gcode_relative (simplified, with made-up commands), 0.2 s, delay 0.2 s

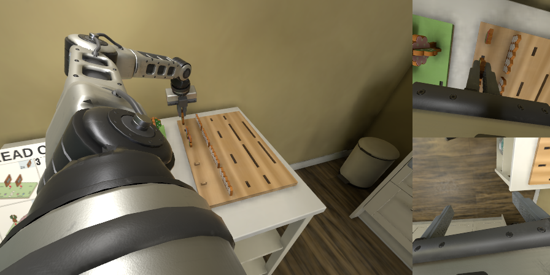R 401 46 347, 0 0 -100, 0 100 0, 110. L 278 722 112, 5 26 -97, 98 -18 0, 7. Base. Head 64 39. Camera 78 77 520, 34 70 -63, 90 -44 0

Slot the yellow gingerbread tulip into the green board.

T2 G91 G1 X-21.0 Y-3.5 Z13.5 A-0.2 B0.1 C5.8 S0.0
